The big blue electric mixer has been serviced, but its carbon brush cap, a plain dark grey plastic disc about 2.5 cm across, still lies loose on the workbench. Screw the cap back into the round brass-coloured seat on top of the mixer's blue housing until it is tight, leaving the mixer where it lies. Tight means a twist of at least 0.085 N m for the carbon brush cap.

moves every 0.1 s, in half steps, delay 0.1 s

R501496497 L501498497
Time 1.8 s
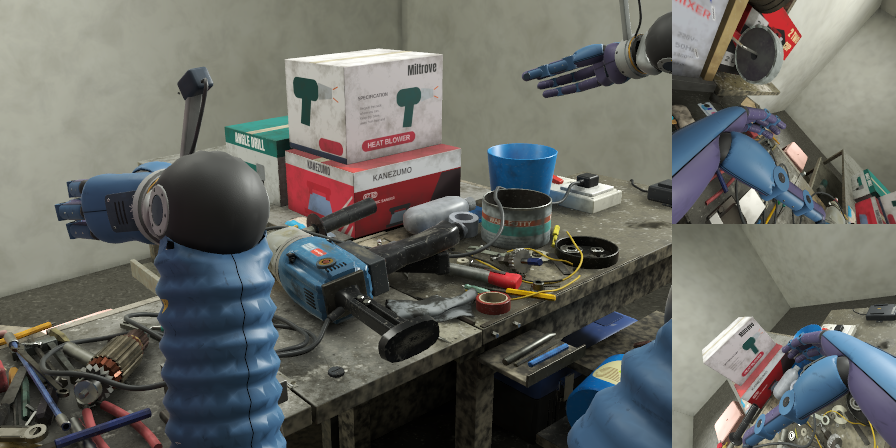C520 R581545543412530536543518589116t515473639i523611642m506611642r489611637e713599521 L451552427502517599599485501116t515527639i523389642m506389642r489389637e489653328

hold
Rr500488501
Rr499450491
Ri501500500r500428464
Rr502439437
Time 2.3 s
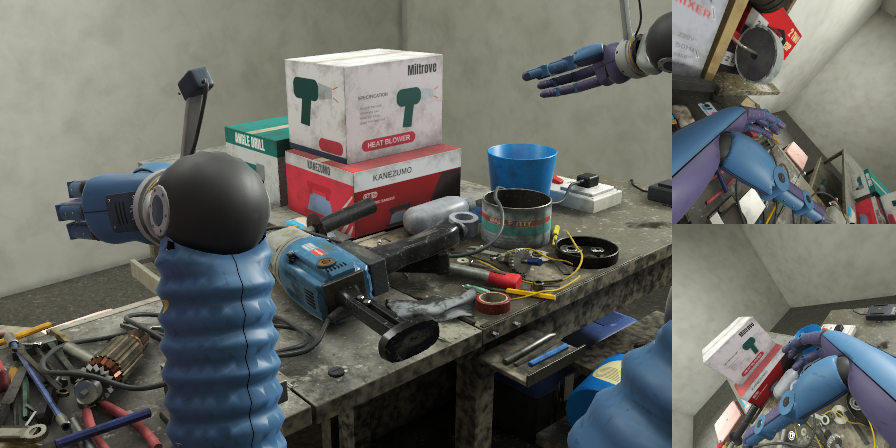C520 R581545543412530536543518589116t515473639i523611642m506611642r489576634e713599521 L452552427502517599599485501116t515527639i523389642m506389642r489389637e489653328

Rr502471445
hold
Rr501500491
hold
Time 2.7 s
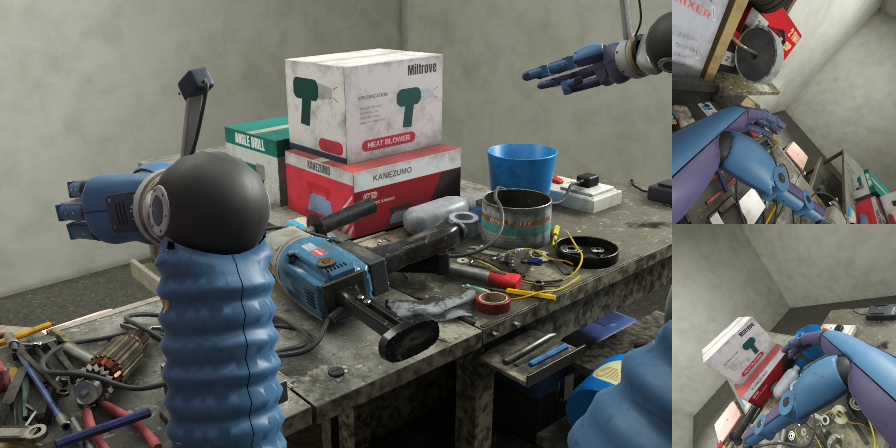C520 R581545543412530536543518589116t515473639i524611642m506611642r491531572e713599521 L452552427502517599599485501116t515527639i523389642m506389642r489389637e489653328

R495496491501498497500t500503501i500496500m500496500
R486496484502494495500t500507502i500493500m500493500
R474496473506488492500t500509502i500490500m500490500 L499496498
R462496462508482487500t500511502i500490500m500489500
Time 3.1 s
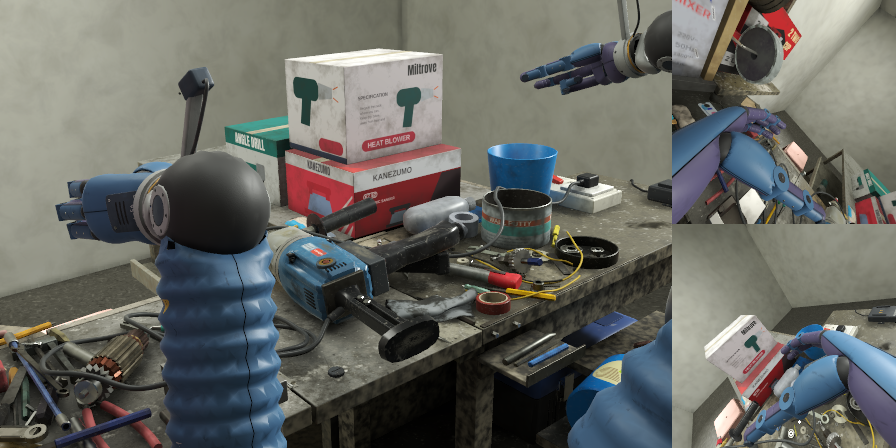C520 R579545541411531534540516590113t515477640i524605642m506606642r491531570e712599522 L452552427502517599599485501116t515527639i523389642m506389642r489389637e489653328

R451496451511478482500t500510503i500490500m500489500e460488520
R442496444512474479500t500510502i500490500m500489500e452484525
R439496439512472479500t500511500i500489500m500490500e443486526
R436500437514472478500t500511499i500489500m500490500e436488524
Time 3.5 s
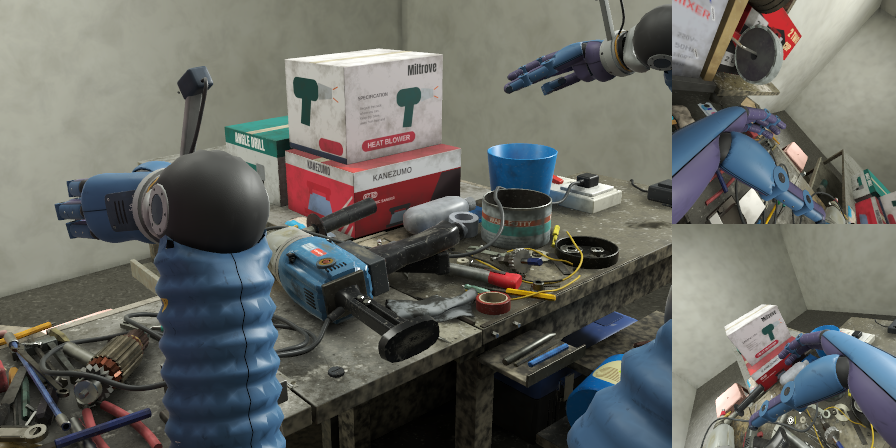C520 R568546530412541522526504596085t515491645i524592642m506591642r491531570e704597526 L451552427502517598599485501116t515527639i523389642m506389642r489389637e489652328

R436500437513472476500i500489500m500489500e434486523
R436502437513470476500i500489500m500489500e429484520
R436504437511470477500i500489500m500489500e429484520
R438506437511472477500t500505498i500489500m500489500e426484519
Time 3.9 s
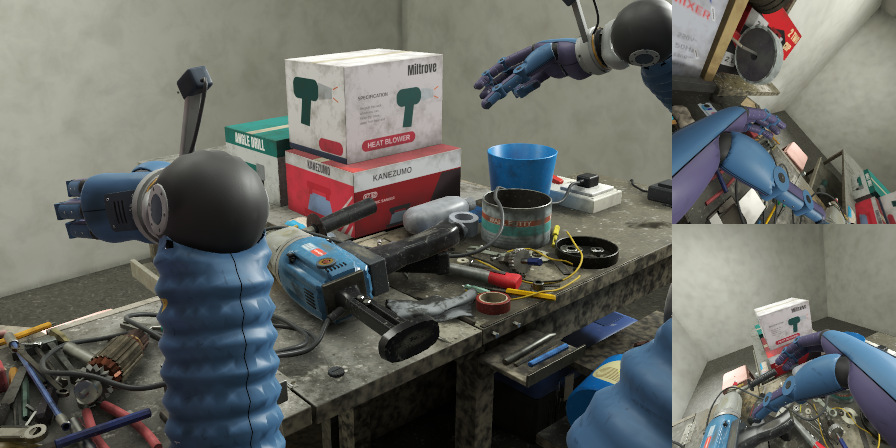C520 R555547516417555509505491599064t515498644i524577642m506578642r491531570e689593531 L451552427502517599599485501116t515527639i523389642m506389642r489389637e489652328

R438506437514472478500t500505500i500495500m500495500e425482515
R436510437514472478500t500507501i500495500m500495500e426484513
R437512439511472477500t500509501i500497500m500496500e423484510
R437512439511472477500t500510501i500497500e422482508
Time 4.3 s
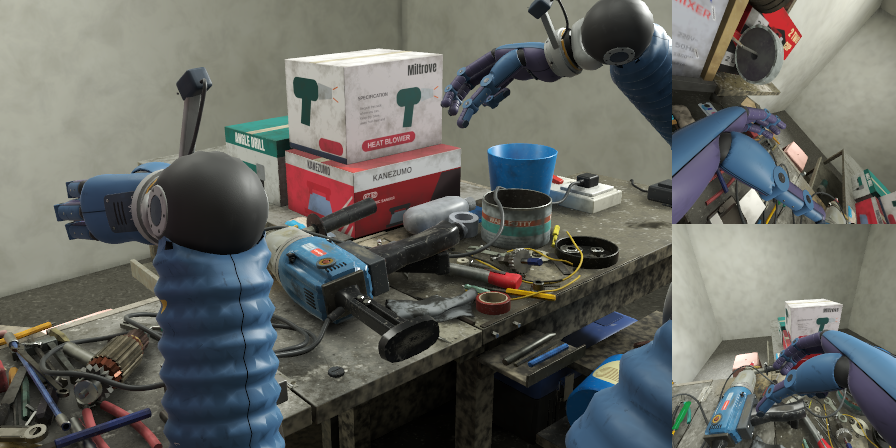C520 R541551502426567499483483597048t515505644i524568642m506569642r491531570e673589535 L451552427502517599599485501116t515527639i523389642m506389642r489389637e489652328

R437516439512470479500t500502500m500499500e423482503
R439522439514470478500t500507501i499496499m500496499r500500499e425484503
R439524441513472476500t500502500i500499500m501500500r500500501e424484501
R441526440511472477500t500505500i500501500r500500501e425484496
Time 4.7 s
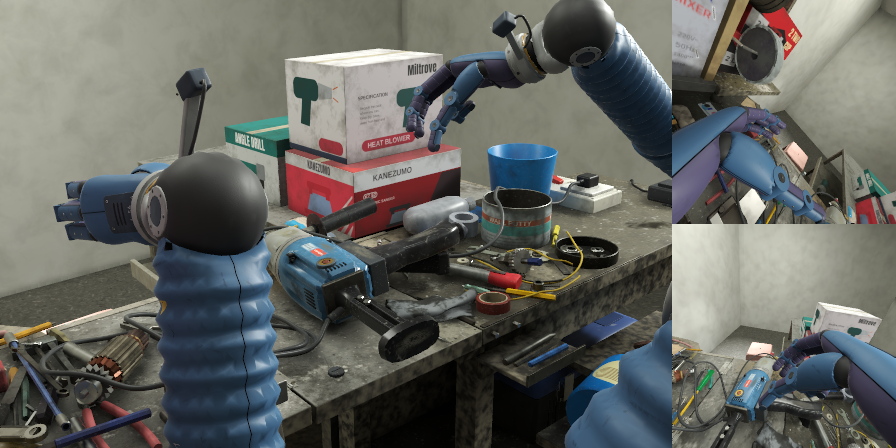C520 R528556489440579492460479589036t515513645i523565642m506565642r491531570e656585536 L451552427502517599599485501116t515527639i523389642m506389642r489389637e489653328

R442532442512472479500t500504501i500499500m500499500r500500499e430488493
R444538443512472479500t500502500i500501500m500501500r500500499e433492491
R446542447511472477500e435492489
R446546449513472476500r500500501e434492487
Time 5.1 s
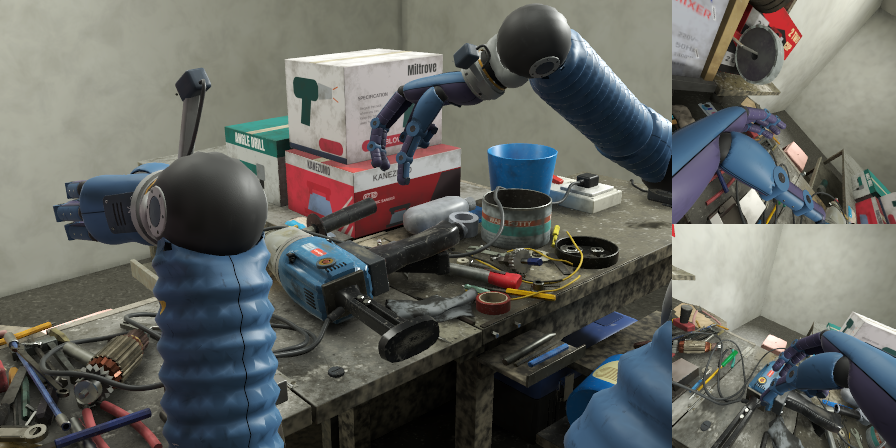C520 R516565477456589489439480577033t515517645i524565642m506565642r491531570e640581535 L451552427502517599599485501116t515527639i523389642m506389642r489389637e489652328

R451552449514472478500e440496485
R454558452512472479500e444500484
R458562457512472479500e450502483
R462568462512472479500
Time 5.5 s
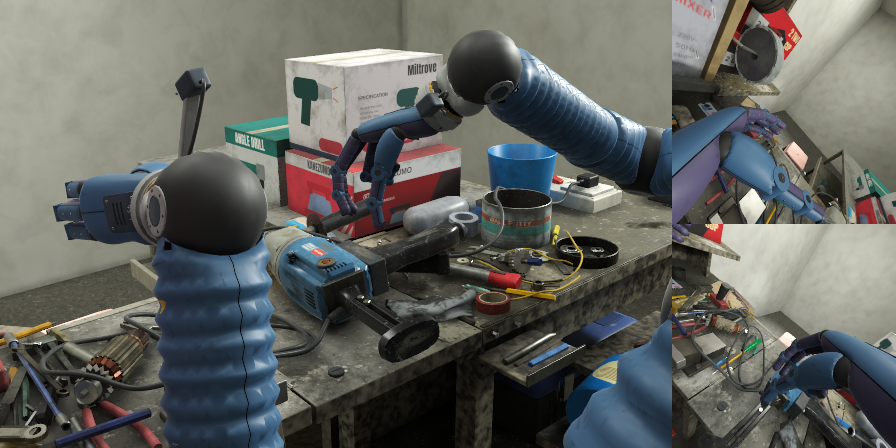C520 R506577466475596490422485560035t515516644i524566642m507566642r491531571e626579532 L451552427502517599599485501116t515527639i523389642m506389642r489389637e489652328

R466572467512472479500
R471578472513472476500
R476580474512474479500
R482580479511476482500e476514487
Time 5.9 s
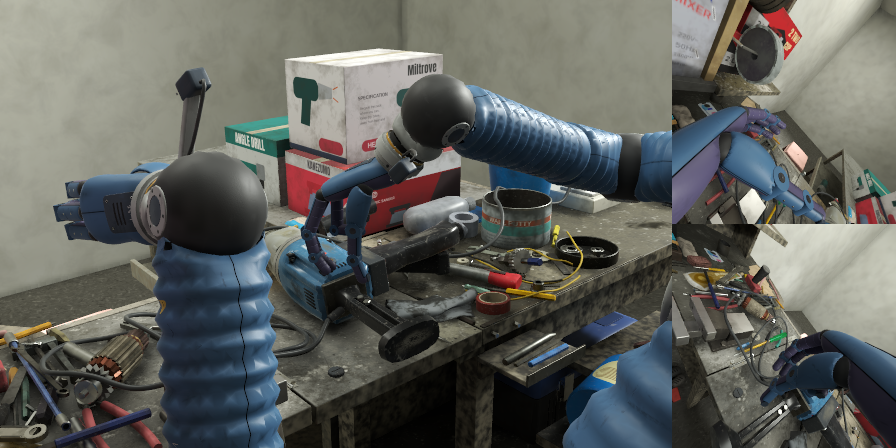C520 R499594460493600496409495542035t515516644i524566642m507566642r491531571e617580528 L451552427502517599599485501116t515527639i523389642m506389642r489389637e489652328

R489578487506484487500e488520489
R495568493502492495500e499528492
R501554496
R501538497
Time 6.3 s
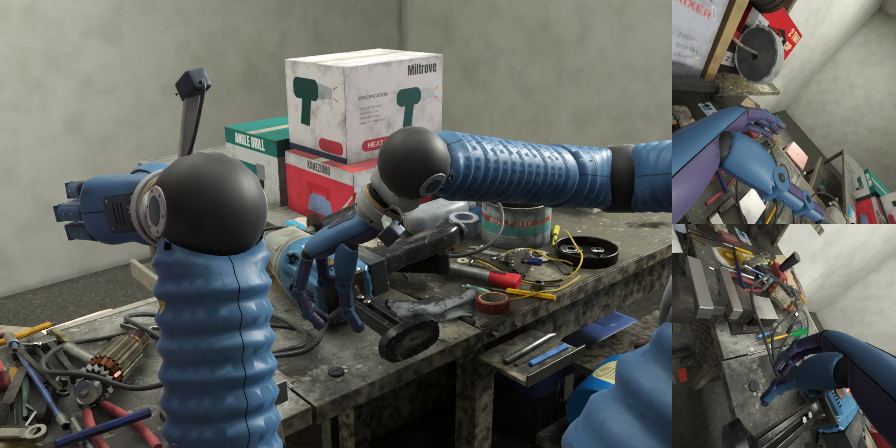C520 R497611458501600500405501532035t515516644i524566642m507566642r491531571e614584525 L451552427502517599599485501116t515527639i523389642m506389642r489389637e489652328

R502522499
hold
hold
hold
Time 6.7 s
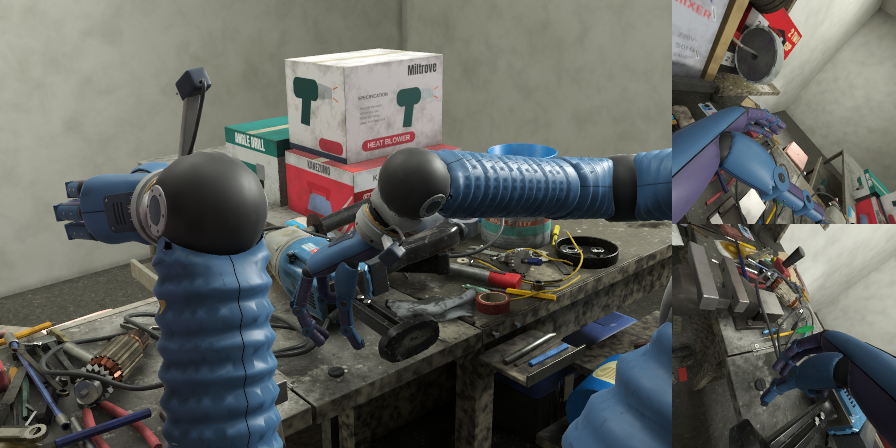C520 R497615457500600500405500532035t515516644i524566642m507566642r491531571e615588525 L451552427502517599599485501116t515527639i523389642m506389642r489389637e489652328

hold
hold
R504492501
hold
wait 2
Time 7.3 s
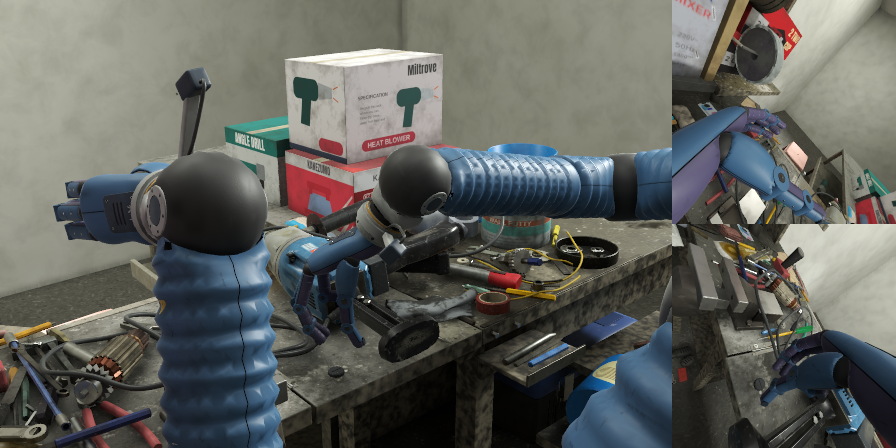C520 R498615458500600500405500532035t515516644i524566642m507566642r491531571e615588525 L451552427502517599599485501116t515527639i523389642m506389642r489389637e489652328

R498502501t500502500i500498500m500498500
R494508502t500504501r500500499
R494518502t500501500i500499500m500499500r499500500
R494528502t500503500i500499500m500499500r500500499
R496532501t500506500i500497499m500497499r500500498
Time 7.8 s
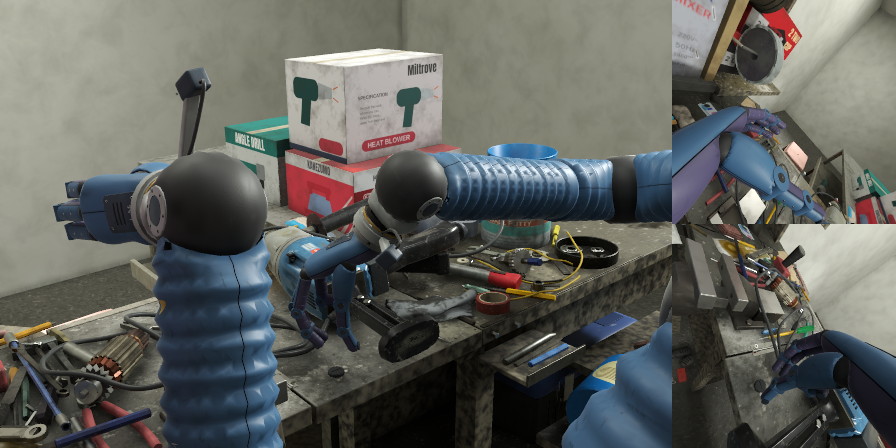C520 R496617458500600500405500532030t515519645i524564642m507565642r491531570e615589524 L451552427502517599599485501116t515527639i523389642m506389642r489389637e489652328

R500532500499500498500t499500500i500499500m500499500r501500500
R502524499r500500501
R502516499
R502510499i500501500e501502497
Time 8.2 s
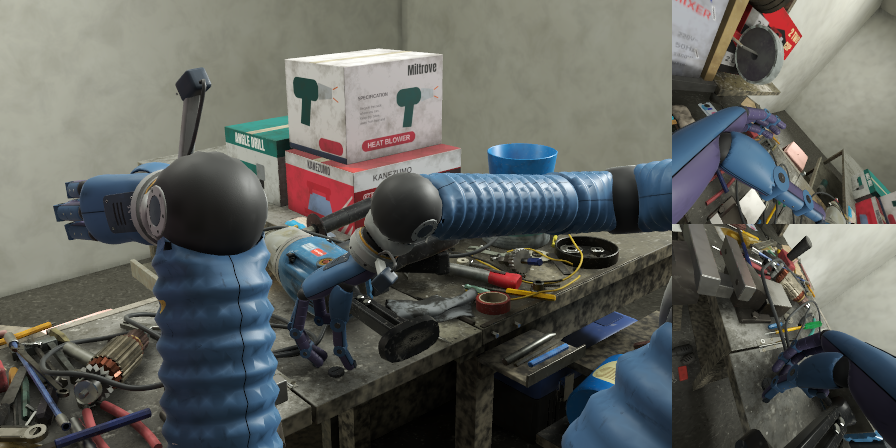C520 R496624458501600500405502532028t515520645i524563642m507563642r492531570e616593523 L451552427502517599599485501116t515527639i523389642m506389642r489389637e489652328

R504506499m500501500
R504502499
hold
hold
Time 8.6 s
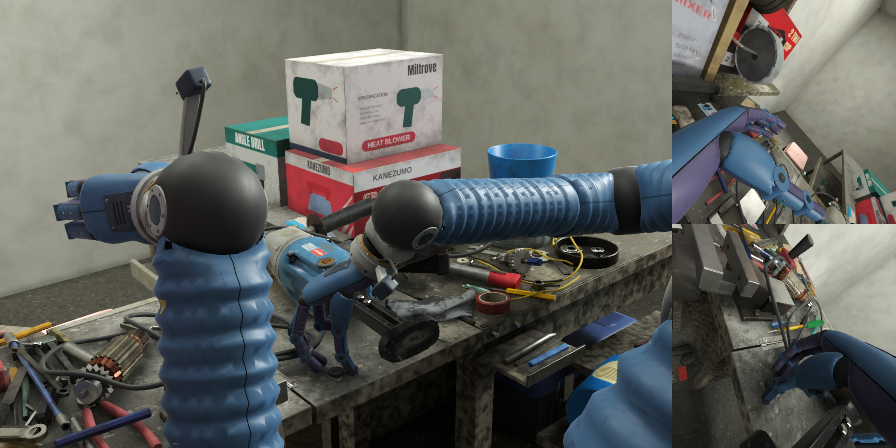C520 R496626458501600500405501532030t514519645i524564642m507564642r491531570e616593523 L451552427502517599599485501116t515527639i523389642m506389642r489389637e489652328

R503498501m499501501
hold
Rt501499500
hold
Rt500503500i500497501m500496500
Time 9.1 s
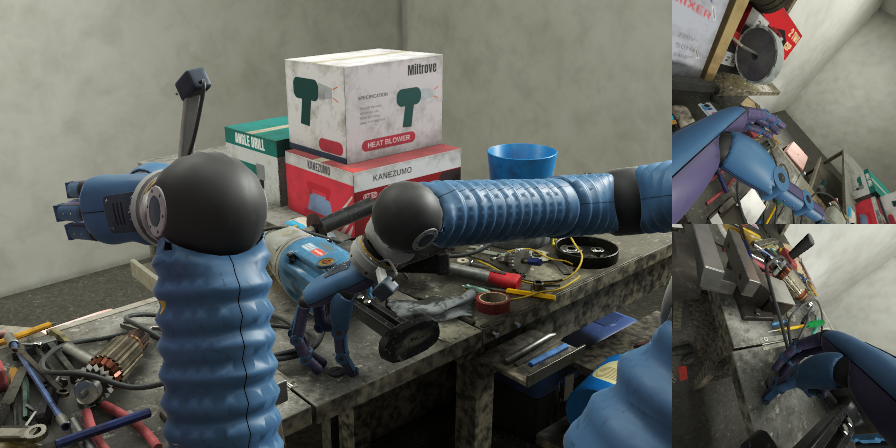C520 R496626458501600500405501532031t515519645i524564642m506565643r491531570e616593523 L451552427502517599599485501116t515527639i523389642m506389642r489389637e489652328

R502500499500502500500t500504499i500496500m500494499
Rt500504500i500495500
Rt500505500i500494500m500494500
Rt500505500i500495500
Ri500495500m500495500
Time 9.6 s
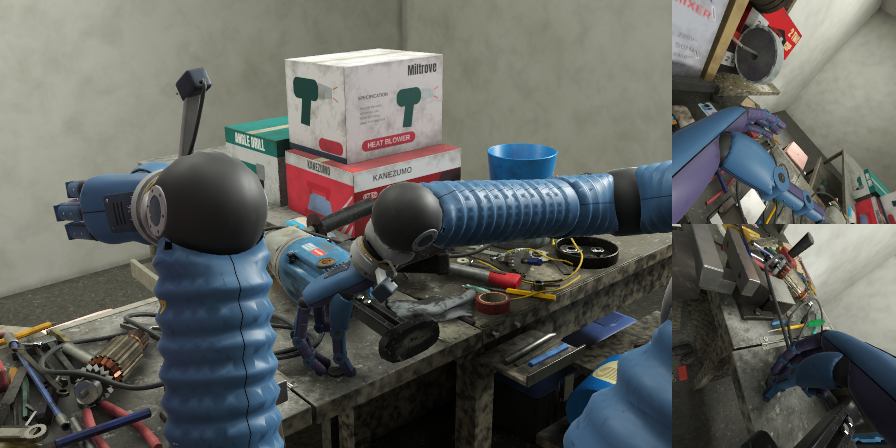C520 R496626458501600500406501533021t515522644i524559642m506558642r491531570e616593523 L451552427502517599599485501116t515527639i523389642m506389642r489389637e489652328

Rt500501500i500494500m500495500
Rt500503500i500498499m500498499
Rt500507500i499497498m500497498r500500498
Rt500508500r500500496
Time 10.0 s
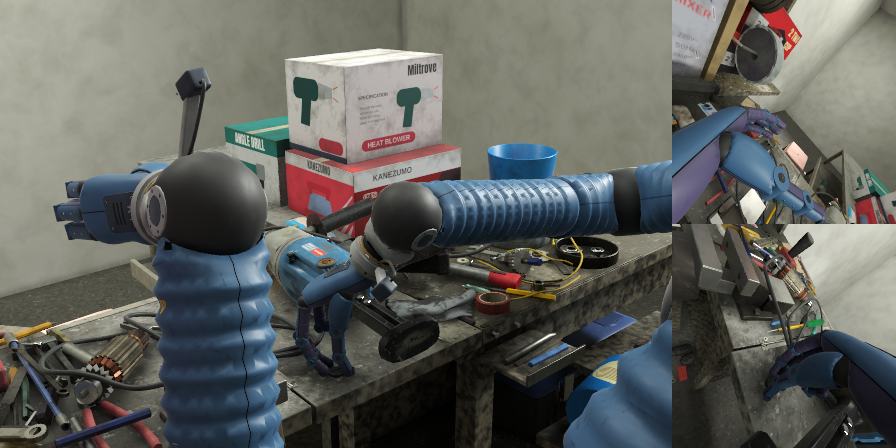C520 R495626458501600500406501533016t515524644i524554643m506555643r491531570e616593523 L451552427502517599599485501116t515527639i523389642m506389642r489389637e489652328

Rt501508500
Rm500496498r500501496
Rt501508500r500501496
R502496499
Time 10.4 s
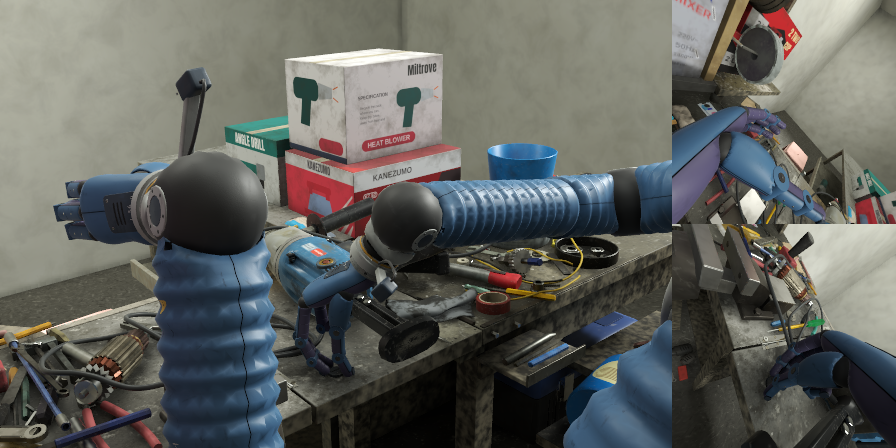C520 R496626458501600500406501533015t515525644i524554642m506555642r491532566e616593523 L451552427502517599599485501116t515527639i523389642m506389642r489389637e489652328

R502486499t500509500i499497499r500501497
R502474499m500495498r500501497
R503458501500498500500
R501444504500494500500t501508500r500501497
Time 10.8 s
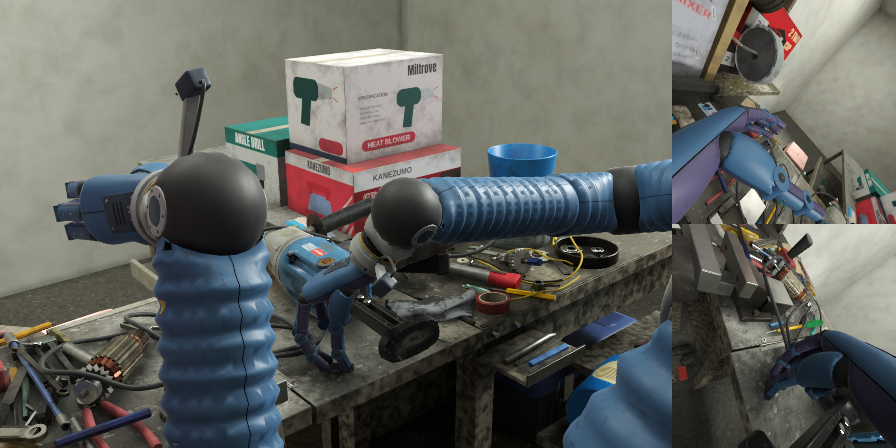C520 R496624458501600500406501533014t514525644i523554642m506556642r491533561e616592523 L451552427502517599599485501116t515527639i523389642m506389642r489389637e489652328

R499426509501490497500
R500418513501486496500e487446513
R498414520501484496500r500502499e491440516
R498414530501484496500
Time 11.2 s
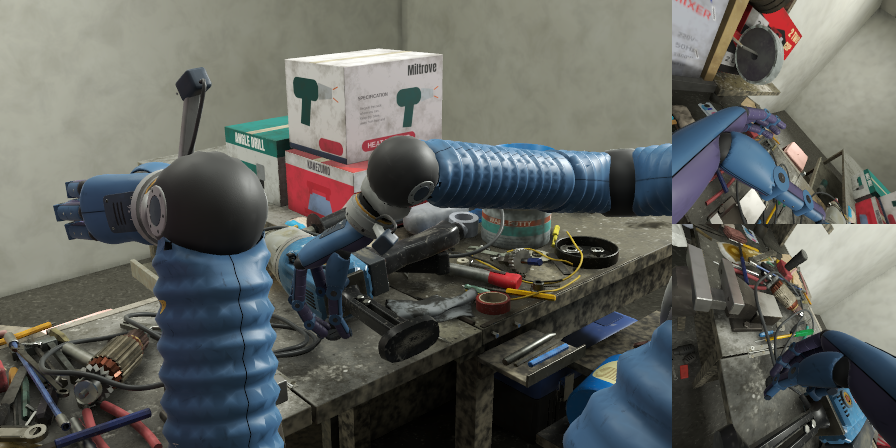C520 R495611460503600500404503526014t515525644i523554642m506556643r491534559e614584525 L451552427502517599599485501116t515527639i523389642m506389642r489389637e489652328

R495420542500484494500
R492426551501484496500
R492438562501482496500
R493450570501482496500
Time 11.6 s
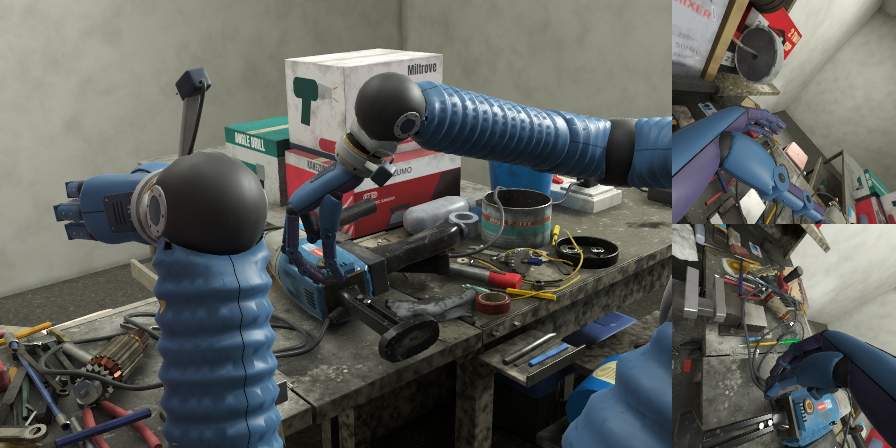C520 R494594468507600502401507515014t515525644i523554642m506556643r491536558e614573528 L451552427502517599599485501116t515527639i523389642m506389642r489389637e489652328

R491464577501484496500
R491480577501484496500
R493496570501486496500
R495504559501490496500i500498500m500494497e508496504
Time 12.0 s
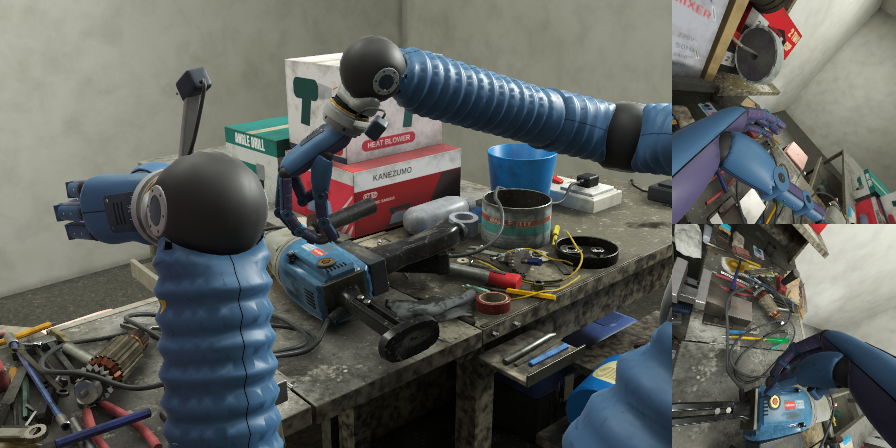C520 R491587484510599503401510502014t515525644i523554642m506556643r491536558e617568531 L451552427502517599599485501116t515527639i523389642m506389642r489389637e489652328

R498506543501492497500
R500504530502494499500
R501502515 L504496499
hold
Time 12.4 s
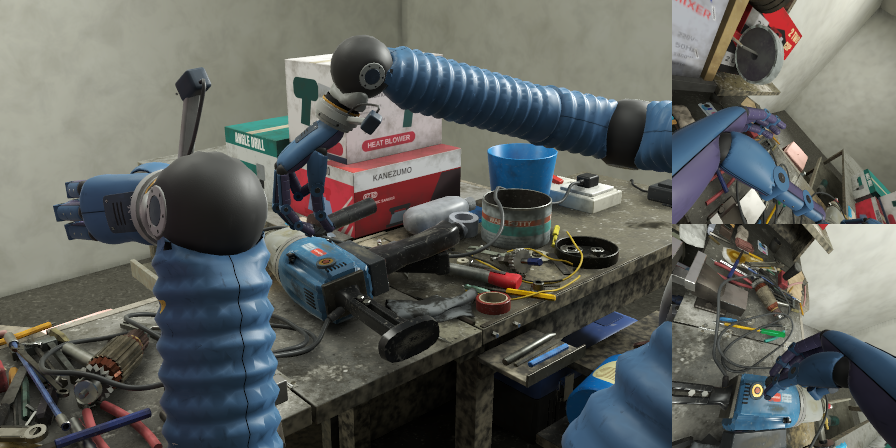C520 R490589494513599504401513495014t515525644i524554642m507556643r491536558e619567531 L451552427502517599599485501116t515527639i523389642m506389642r489389637e489652328

R504496499500500500500
R504496499
hold
R504500499
R504504499
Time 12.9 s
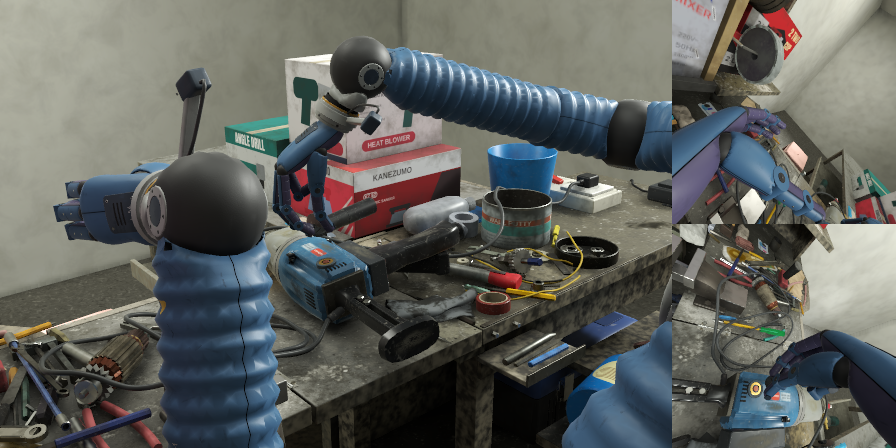C520 R490589495513599504401513495014t515525644i524554642m507556643r491536558e619568531 L451552427502517599599485501116t515527639i523389642m506389642r489389637e489652328

R506506498
R506508498
R506508498
R504508499
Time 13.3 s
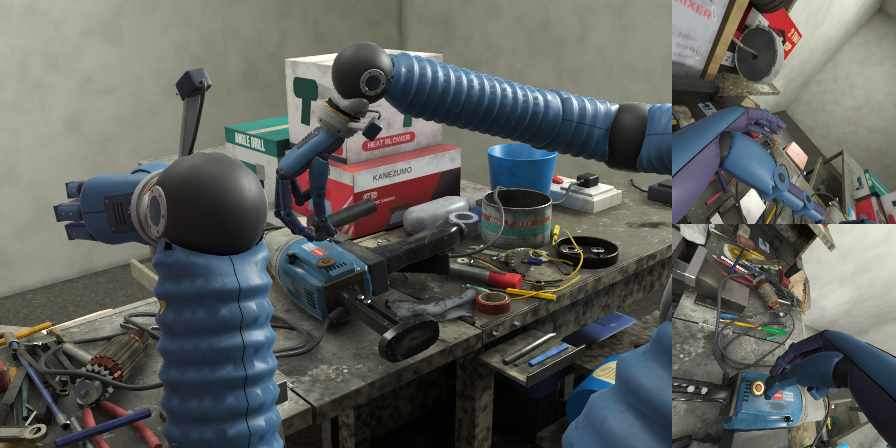C520 R491591495513599504401513495014t515525644i524554642m507556643r491536558e619569532 L451552427502517599599485501116t515527639i523389642m506389642r489389637e489652328

R504508501498500501500
R504508501
R504508501
R504508499
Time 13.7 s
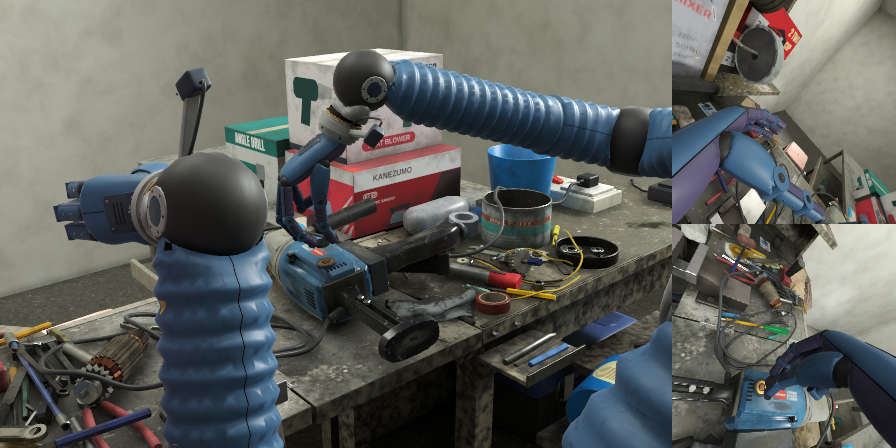C520 R491594495513599504401513495014t515525644i524554642m507556643r491536558e620570532 L451552427502517599599485501116t515527639i523389642m506389642r489389637e489652328

R504508499
R504506501
R504506501
R504506501
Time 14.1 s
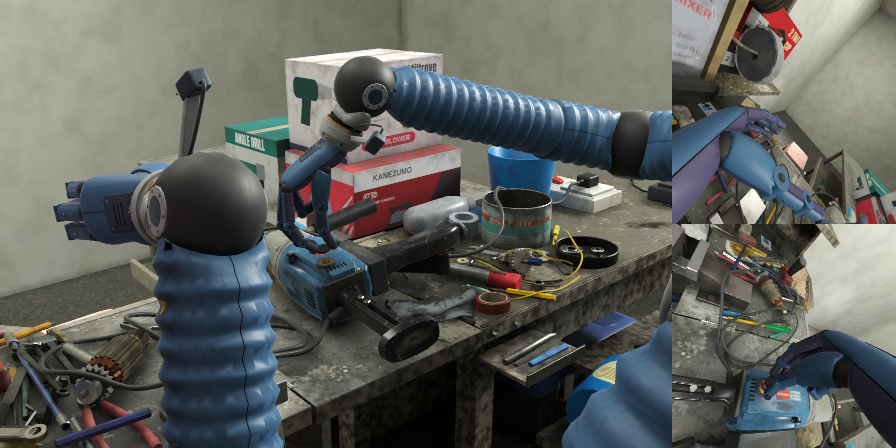C520 R491596495513599504401513495014t515525644i524554642m507556643r491536558e621572531 L451552427502517599599485501116t515527639i523389642m506389642r489389637e489652328

R504504501
R504504501
R504506499
R504506499
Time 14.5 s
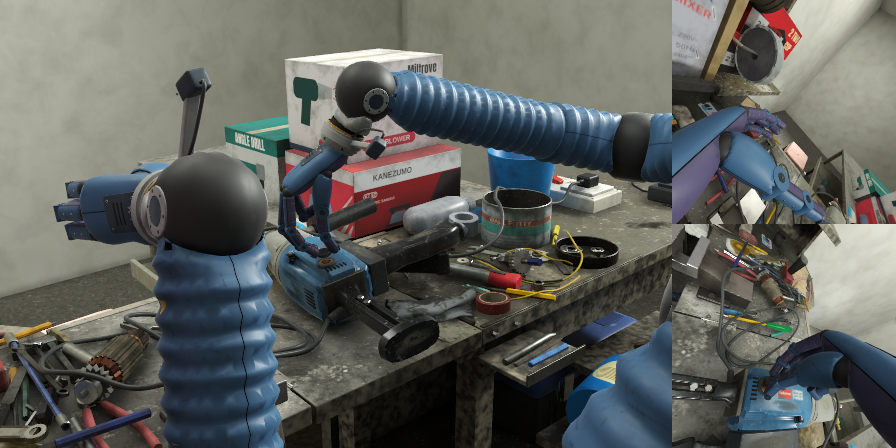C520 R492598495513599504401513495014t515525644i524554642m507556643r491536558e621573531 L451552427502517599599485501116t515527639i523389642m506389642r489389637e489652328

R504504501
R504504501
R504504499
R504504499
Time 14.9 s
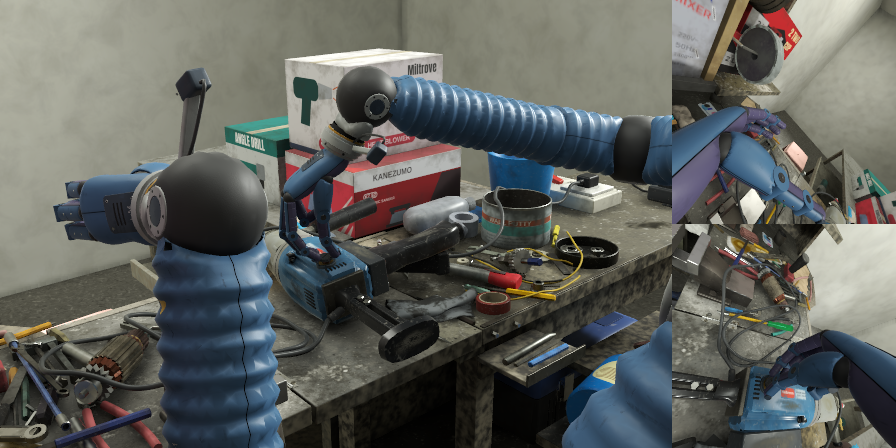C520 R492599495513599504401513495014t515526644i524553642m507556643r491536558e622574531 L451552427502517599599485501116t515527639i523389642m506389642r489389637e489652328

R504506499
R503506501
R503494501
hold
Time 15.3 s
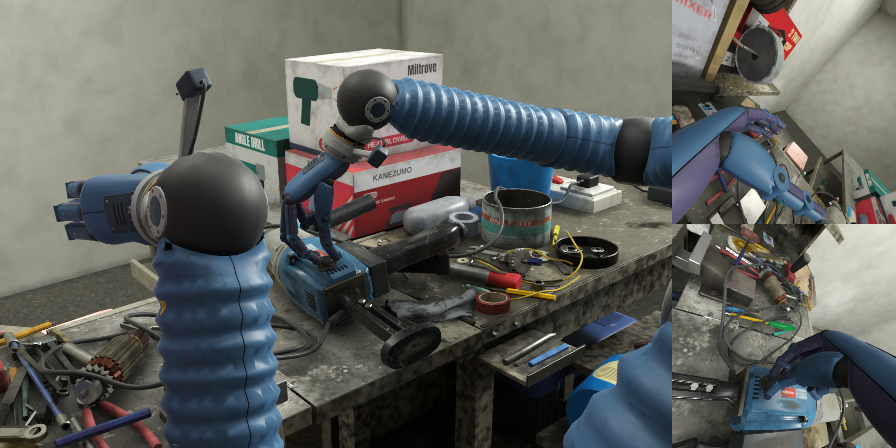C520 R492600494513599504401513495013t515525644i524553642m507555642r491536558e622575531 L451552426502517599599485501116t515527639i523389642m506389642r489389637e489652328

Rt500506500m499496498r500499501
R502498499t500508500i500498499m499494498
hold
hold
R502498499503522501500
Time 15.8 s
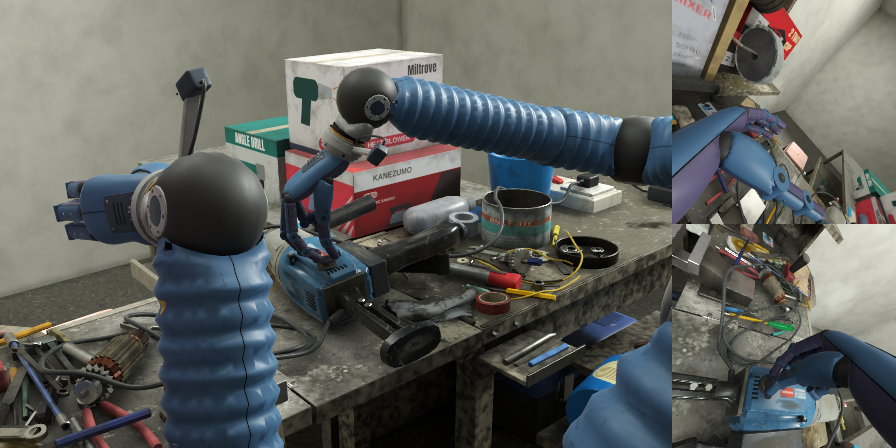C520 R492599495513599504401513495012t515526644i524552642m506554642r491535559e622574531 L451552427502517599599485501116t515527639i523389642m506389642r489389637e489652328

R503498501506546500500
R502498499509568501500
R502498499512582504500
R501498497512588504500t500509500i499498499m500496498
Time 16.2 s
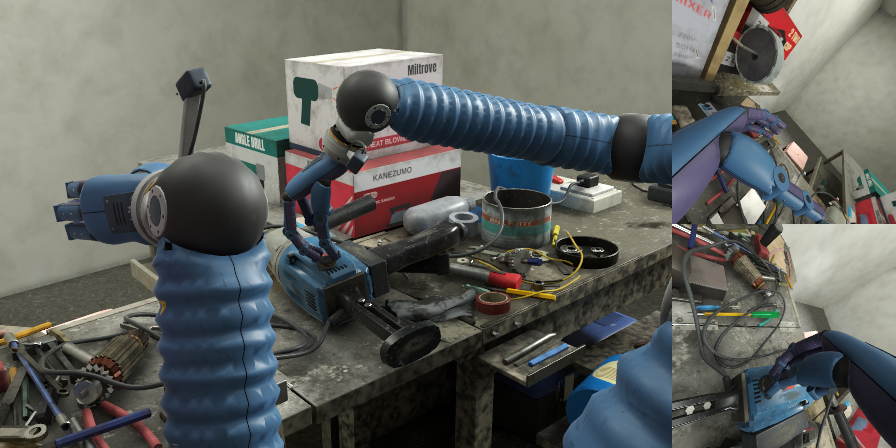C520 R492600495513599503406512532011t515526644i524552641m506553642r491535559e620573531 L451552427502517599599485501116t515527639i523389642m506389642r489389637e489652328

R501498497514590504500e447488480
R501498497514590504500e440472478
R501498497513590502500t503509500i500499500r500501499e436438480
R499498498511590502500e437400482
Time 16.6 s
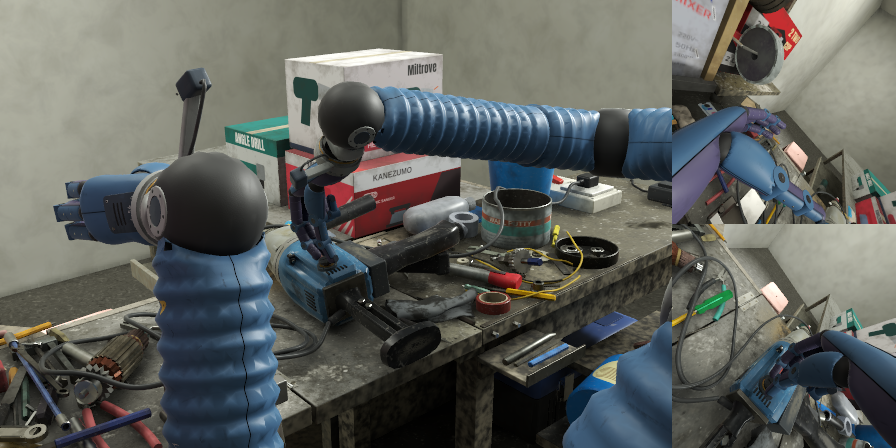C520 R492600495513599503445505583011t513526644i523552641m506554642r491535559e610570527 L451552427502517599599485501116t515527639i523389642m506389642r489389637e489652328

R500496500514590504500t503507500m500497499e435386476
R501496502514590504500r500499501e431380465
R500498500513588502500e431364454
R501496502511576501500t502508500i500499500r500499502e439378451
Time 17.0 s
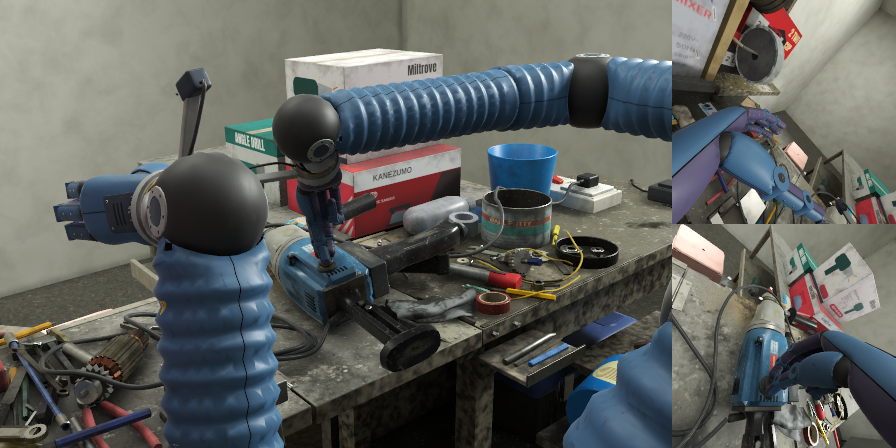C520 R492600494512599503507496600009t514528644i523551641m506553642r491535558e598547523 L451552426502517599599485501116t515527639i523389642m506389642r489389637e489652328

R503496503509560501500t501507500i500498500m500497499e453412457
R505494502504534501500t500507500i500497500m500496499r499500500e471452472
Rt501507500i500497500r500501499
Rt501505500i500497500m500497500r500501498
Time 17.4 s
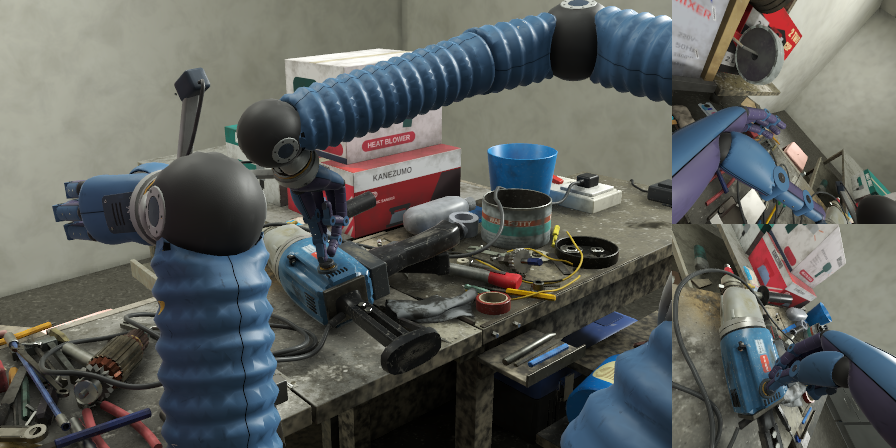C520 R492600495513599504542491590000t515536644i523549641m506548640r491535560e589527515 L451552427502517599599485501116t515527639i523389642m506389642r489389637e489652328

Ri499497499m500497500
Rt500505499i499497499
R502496499t500504499
R502492499t500497500i500504500m500505500r500498503e494492494
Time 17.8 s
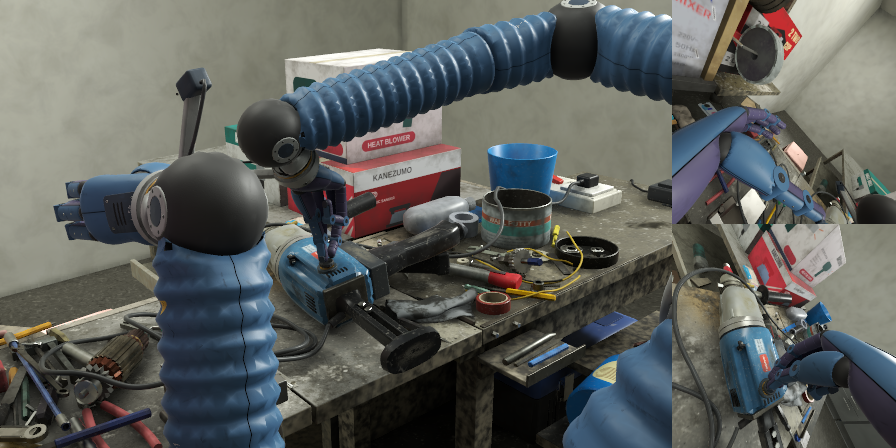C520 R492600495513599503542491591000t515536644i523547641m506546641r491536558e589527515 L451552427502517599599485501116t515527639i523389642m506389642r489389637e490652328

R502488499t500487501i501511501m500512501r500498506e492480490
R502486499t500482501i501514501m500516501r500496511e490474489
R501484497500492500500i500513501m500514501e493462486
R501492497496470499500r500499506e504444488
